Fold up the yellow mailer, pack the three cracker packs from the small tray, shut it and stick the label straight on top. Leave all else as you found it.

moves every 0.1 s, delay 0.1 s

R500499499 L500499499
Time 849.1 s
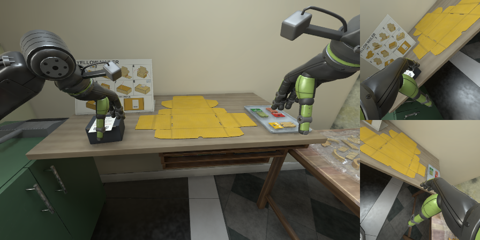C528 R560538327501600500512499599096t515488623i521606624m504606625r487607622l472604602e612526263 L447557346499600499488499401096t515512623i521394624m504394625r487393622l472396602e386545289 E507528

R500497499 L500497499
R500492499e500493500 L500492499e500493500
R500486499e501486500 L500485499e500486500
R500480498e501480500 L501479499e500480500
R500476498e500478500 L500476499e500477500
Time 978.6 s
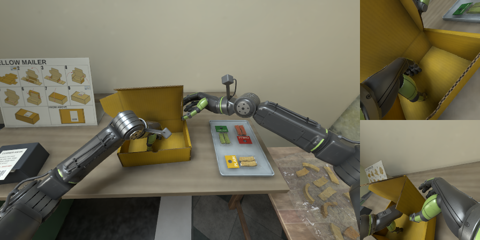C541 R501587365412547490489500599082t515497625i522596627m505592626r487564614l474575610e601576294 L472621349500600500475500403062t509494624i521418625m504417625r487416622l473413609e407600285 E497541

Rm501508499r502492472l503486459
Rl500499480
Rt500499500l500502493
Rr500501495l500501497
hold
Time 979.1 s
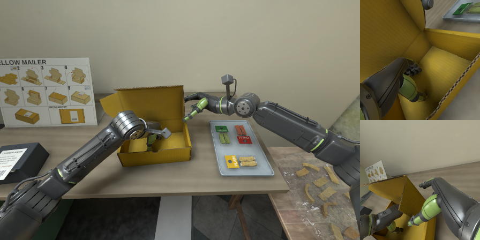C541 R501587365412547490489500599096t515488623i523601626m506606625r490539570l479538562e601576294 L472621349500600500475500403062t509494624i521418625m504417625r487416622l473413609e407600285 E497541

R503500498t500510502i500493500m500491500
R510500494t500512502i500491500m500488500
R520500492t500507501m500488500
R532500494500501500500t500504500i500499499m500495500e520496482
R541501496500501498500t500503500i500499500m500497500e523493478
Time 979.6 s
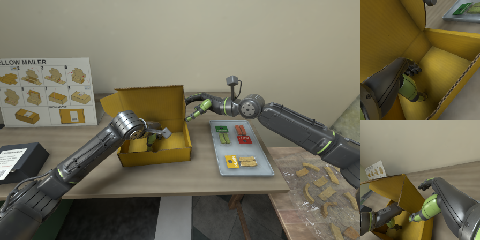C541 R506587363412547491489500599081t515498625i523593626m506595625r490541566l479539560e604576291 L472621349500600500475500403062t509494624i521418625m504417625r487416622l473413609e408600285 E497541

R549502493501501493500i500499500e526489474
R549506486501501487500t500501500
R545510479500501478500t500510501i500495500m500494500r500500498l500500498 Lt506494501
R537512474500501472500t500501500i501500500m500499500r500499500l501500500
R533514471501501470500t500510500i500495500m500495499r500500499l500500499
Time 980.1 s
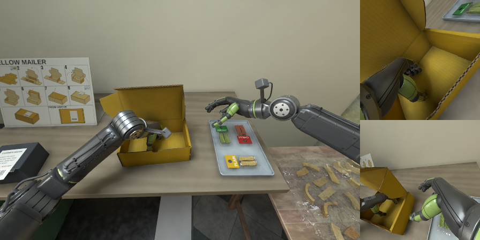C541 R530590357422563493492501600073t515502625i523590626m506591625r490541566l479539559e617569278 L472620349500600500475500403062t509494624i521418625m504417625r487416622l473413609e407600285 E497541

R530515471501501469500t500496499i500503500m500503500r500500501l500500501
R530515471501501469500t500496499
R529515472501500470500
R529516472500500470500
R525516475500501472500
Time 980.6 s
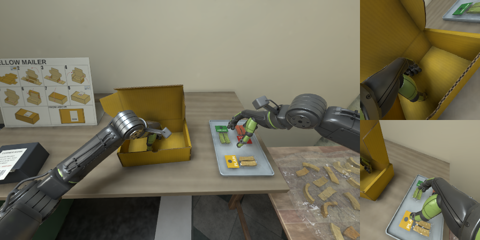C541 R549599341467594497496502600074t515502624i524592626m506591625r490540566l479539560e623562269 L472620349500600500475500403062t509494624i521417625m504417625r487416622l473413609e407600285 E497541

R519516481500501479500
R512517488500500486500
R505519494500500493500
R500517498
R499509500
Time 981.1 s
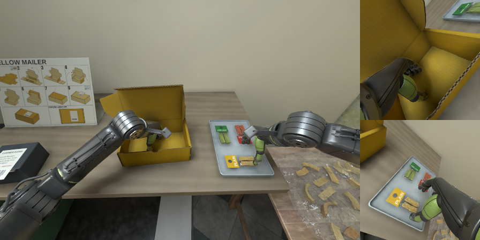C541 R560609332500600497499503600075t515502624i524592626m506592625r490540566l479539560e624562267 L472620349500600500475500403062t509494624i521417625m504416625r487416622l473413609e407600285 E497541

R499503501
Lm500500501
hold
hold
Rt500504500i500498500m500497500
R499507500t500513500i500490500m500488500
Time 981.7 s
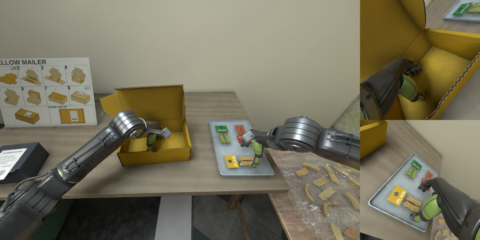C541 R560611332500600497498503600075t515502624i524592626m506592625r490540566l479539560e624563267 L472620349500600500475500403062t509494624i521417625m504417625r487416622l473413609e407600285 E497541

R499517500t500513500i500490500m500488500
R500521500500501499500t500512500i500490500m500488500
R500518501t500510500i500489500m500488500
R499511501500500500500t500497500i500488500m500488500
Ri500488500m501500500
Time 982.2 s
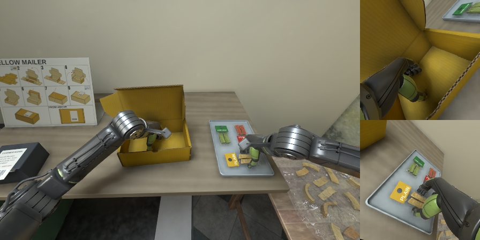C541 R560618333500600499499501600043t515518624i524577626m506574626r490540566l479539560e624565267 L472620349500600501475500403062t509494624i521417625m504417625r487416622l473413609e407600285 E497541

R499504498t500503499i500499499m500501499
R499503497t501510499i500499499m500500499r500500497l500500498
R500502498t501515498i499496498m500494498l501500497
R500501499t500510499i499493499m500493499r500500497
R499500500t499507499i499492499m500493499r500500497l501501497 Li500501500
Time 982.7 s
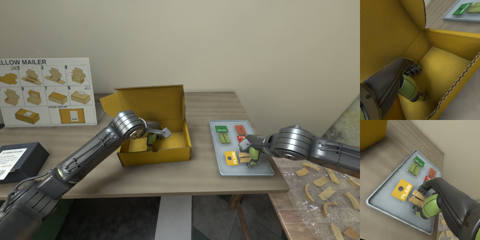C541 R560618332500600498499502600032t516524623i523572624m506570624r490540563l479539557e624565267 L472620349500600501475500403062t509494624i521417625m504417625r487416622l473413609e407600285 E497541

Rt500506499i500496500
Rt500506499i500497500m500497500r500500497l500500498
Ri500498500m500497500r500500497l500500498
Rt500504500i500497500m500497500l500500498
R500500500t500504500i500497500m500496500r499501497l500501498
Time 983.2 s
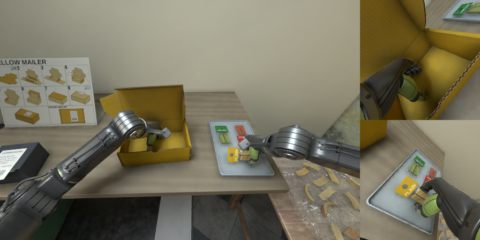C541 R560619332500600497499503600018t515531622i523566624m506564624r491540559l479540554e624565267 L472620349499600501475500403062t509494624i521418625m504417625r487416622l473413609e407600285 E497541

Rt500504500i500497500l500501498
Rt500504500i500497500m500497500
R499500501t500502500r500501499l500501499 L499511498
R499498501m500498500r500502499 L499505498
R499495501r500502500 L499496498
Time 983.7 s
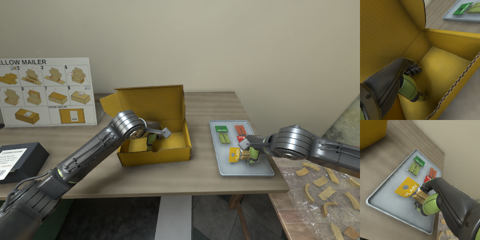C541 R560619332500600497499503600013t516533623i523562624m506561624r490541557l478542551e624565267 L472620349499600500474500403062t509493624i521418625m504416625r487416622l473413609e407600285 E497541

R499492500r500501501l500500501 L499490499
R499490499i500499500m500498499 L499486499t502501500i500498500m500499500
R500483497l501499501 L496483494500498500500t500502500m500499500
R499474496r500499501 L491479489500495499500
R495467497 L486471484500491496500
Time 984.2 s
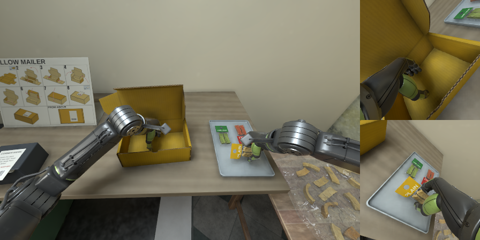C541 R560613331500600497499503600012t516533623i523561624m507560624r490543557l478541552e624564266 L471614347500600500477500403060t515490625i521416625m504415625r487416622l473413609e407598285 E497541

R490464499500499500500m500498500l500500501 L482463480499489493500
R477468502500498500500 L479463481498490489500
R463475505500497500500 L475470484498492485500
R448479509501496499500i500499500e468498551 L465480488498494481500
R439480510502496499500e460497555 L454488491499495478500
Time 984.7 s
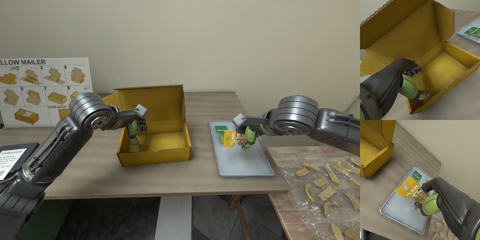C541 R548597333500600497496503600012t516533623i523561624m507560625r490542558l478541553e619561275 L461598339519598499494501400060t515491625i521416625m504415625r487416622l473413609e400596282 E497541

R433482507502496500500e451494554 L445491493499496475500
R432486504501497500500t500503499m499498499 L441492495499496472500
R432490500501498500500 L442490505500495471500
R432495496 L446490517501495471500
R437498495t499502500m500498499 L454490529501496472500
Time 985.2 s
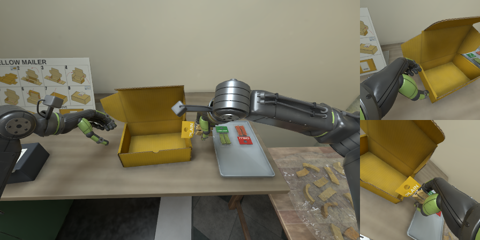C541 R513591336500600499490501600011t516534623i523560624m506560625r490542558l478541553e593560303 L435593339563577502503500400060t515491625i521416625m504415625r487416622l473413609e384601257 E497541

R443500495e445495521 L462491537501497475500
R456502502 L475493545501498482500
R469504512i500499500 L488496550501499489500
R480509522m500497499 L498498552501499493500
R487513529 L503498551500499496500
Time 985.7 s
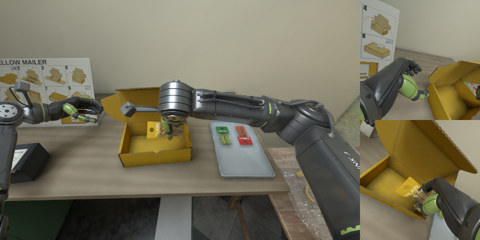C541 R488592339500600499490501600011t515534623i523560624m506560625r490542558l478541553e567558313 L420589362586550505506500400060t515491625i521416625m504415625r487416622l473413609e390601266 E497541

R493522524t500503499 L504499541500500498500
R497531515m500498500 L503499528500500499500
R499538506 L502499514
R500541502e502522497 L502498504
R501535500i500499500m500497499e500516498
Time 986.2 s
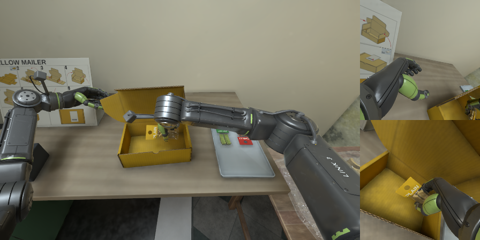C541 R484608348500600499490501599010t515534623i523560624m506559625r490542558l478541553e563566312 L420589378588547505506499400060t515491625i521416625m504415625r487416622l473413609e397593281 E497541

R501525500 L502498499
R501513500
R502505500
hold
hold
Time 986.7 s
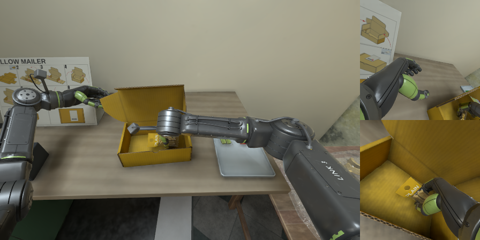C541 R485617348500600499490501600010t515534623i523559625m506559625r490542558l478541553e563571311 L421588378588547506507499400060t515491625i521416625m504415625r487416622l473413609e397592282 E497541

hold
hold
L501498498
R502498498
L501498498
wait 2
R501500499
R501501499t500501500m500499500
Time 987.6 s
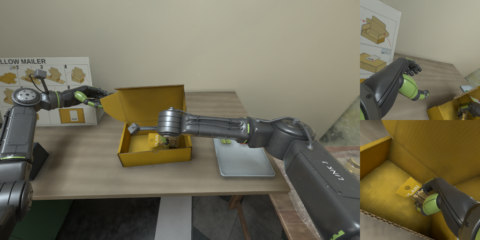C541 R485617348500600499490501600009t515534623i523559625m506559625r490542558l478541553e564571312 L421588378588547506507499400060t515491625i521416625m504415625r487416622l473413609e397592282 E497541

R501501499t500499500i500501500m500501500
R501501499t500497500i500503500m500503500
R501501499t500495500i500505500m500505500
R501501499t500484501i500514501m500517500r500500502l500500502
R501501499t500482501i500518501m500519500r500499505
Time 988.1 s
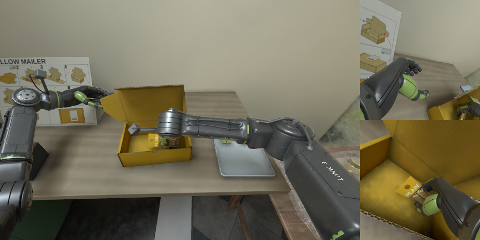C541 R485618348500600499490501599016t515531623i523562625m506562625r490542558l478541553e564571311 L421588378588547506507499400060t515491625i521416625m504415625r487416622l473413609e397592282 E497541

R501501499m500514500l501498503 L503498499
R501502499r500499505l501498503 L511498497
R501504499i501503500r500500502l501499503 L520499496500499500500
R502506499i501503500m500502500r500500502l500500502 L521499493
R502509499l500500502 L518499488
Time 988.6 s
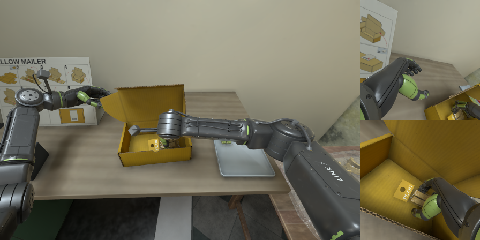C541 R485619348500600500490500600050t515514624i523579625m506579625r490540565l479539558e564572311 L425588377588547506507500400060t515491625i521416625m504415625r487416622l473413609e398595281 E497541

R501510499r500500501 L511499480
R501511499i501504500 L507500474
Rm500503501 L509500472500500500500
R502512498i501505500 L514500473
Ri501505501 L522499478t501503500
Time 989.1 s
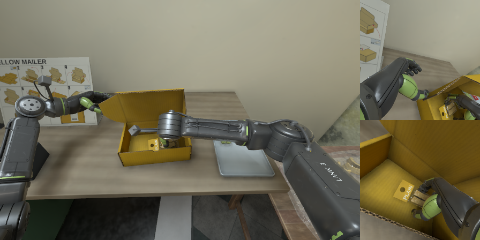C541 R484619349499600501490499600051t515513624i523579625m506579624r490540566l479539560e563572312 L431588367588547507508500400058t514488625i521416625m504415625r487416622l473413609e396602273 E497541

Rm500504502 L528499485t502505500
Ri501505501 L532499496t504506500
Rm501505502 L532499505t504506500
Rt501501501 L527499510t504506500
L521499511t503504500
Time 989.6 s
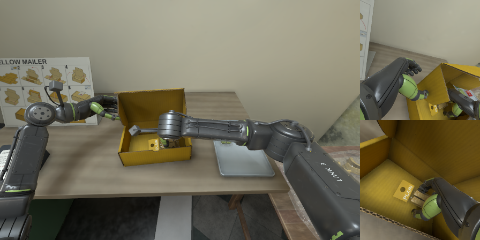C541 R485619349499600501490499600051t515513624i524580625m506579625r490540566l479539560e564572312 L444588362588547507508500400060t514491624i521416625m504415625r487416622l473413609e398607270 E497541

L512500507
Ri501505500 L505500504t503499500
Rm500505502
Lt502497500
Rm500506502 Lt501497501
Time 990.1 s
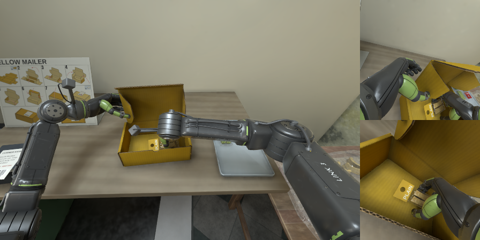C541 R484619349499600501490499600052t515513625i524582625m506579625r490540566l479539560e563572312 L449588365588547506507500400064t516494624i521416625m504415625r487416622l473413609e400606273 E497541

R502512499i500501501m501506502 Lt500498501i500506501m500505500r500505500l500505500
Rt501501500 L503499501500499500500t499499500i500506500
Ri499500500m501507502 L504500501t499500500m500505500r500505500l500504500
Ri500499500 L505500502500499500500i500505500m500505500r500505500l500504500
L505500502500498500500i500505500m500505500r500505500l500504500
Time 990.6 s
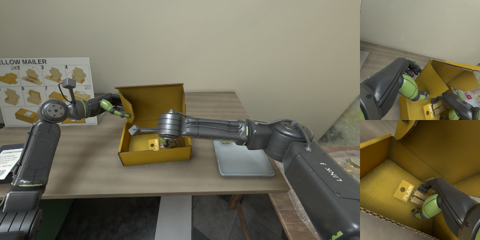C541 R484619350499600501490499599053t515513625i524583626m506579625r490540566l479539560e563572312 L450588365588547507508500400058t515493624i521422625m504420626r487420622l473418609e401607273 E497541

Ri499498500 L505500502i500505500m500505500r500505500l500504500
Rt501501500 L505500502500498500500i500505500m500505500r500505500l499504500
Ri499498500m501508502 L505500502500498500500i500505500m500505500r500505500l499504500
Ri499497500 L504500502i500505500m500506500r500505500l500504500
Rt501502500 L503500502500499501500i500505500m500506500r500505500l500505500
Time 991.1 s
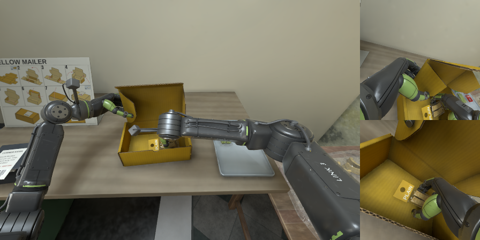C541 R484619350499600501490499599053t515513625i524583626m506579625r490540566l479539560e563572312 L452588365588546510511500401050t514494624i521429625m504428626r487428622l472425609e402607273 E497541

Ri499496500 L503500502i500505500m500506500r500505500l500505500
Rt501502499i499496499m501509502 L503499501500499500500i500505500m500506500r500505500l500505500
Li500505500m500506500r500506500l500505500
Ri499496500 L501500501i500505500m500506500r500506500l500505500
Rt501503500m501510502 Li500505500m500506500r500506500l500505500
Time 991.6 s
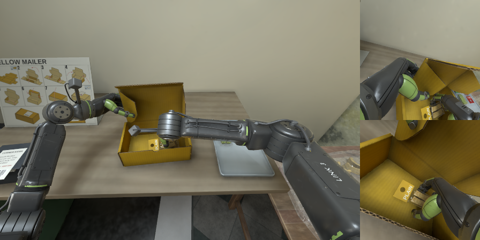C541 R484619350499600501490499599053t515512624i523580625m506579625r490540566l479539560e563572312 L452588366588547511512500401042t514494624i521437625m504438626r487437622l472432609e402607273 E497541

Li500505500m500506500r500506500l500506500
Li500505500m500506500r500506500l500505500
Rt502503501 Li500506500m500506500r500506500l500506500
Rt502504501m501509503 Li500506500r500505500l500506500
R502509499t502497501i500504500m501516502 Lt501487499i500503498m500502498r500505500l500509500
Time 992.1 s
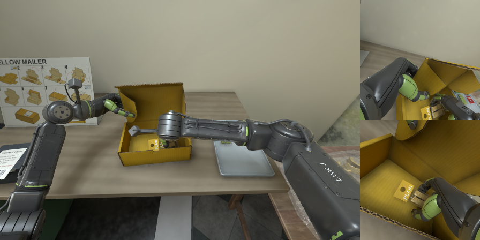C541 R484619349499600502490498599053t515513624i523580625m506581625r490540566l479539560e563572312 L452588366588547511512500401033t514494624i521445626m504447626r487446622l472441609e402608273 E497541

R502497499t502489501i500511500m501523501 Lt501485499i500503498
R502483499t502487500i500513500m500525500 Lt501482499i500506498m500506498r501503499l500505500
R501471499t500491500i500508500 Lt500487499i500508498m500507498r501504498
R501466497t499497499i500502500m499495499e501481503 Lt500488499i499509498m501508499r501504498
R501462496m500488500e501478503 Lt500488498i499509497m501506498r500501499
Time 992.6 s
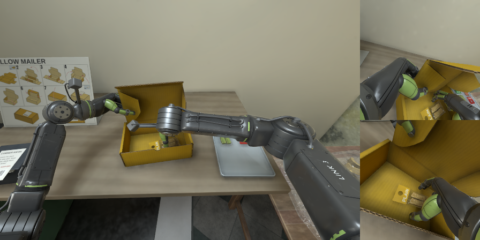C541 R485613348500600499490501600082t517502625i523592626m507605625r490540566l479539560e563569312 L452588365588547511512500401014t515481624i521451624m504452624r488451621l472450610e402607272 E497541

R502460495t499501500m500489500 Lt500488498i499509496m501505498
R504469488 Lt500488498
R508481479 Lt500487498m500503499
R513487471 Lt501486497i499507497
R518490468 Lt501485496m500504498
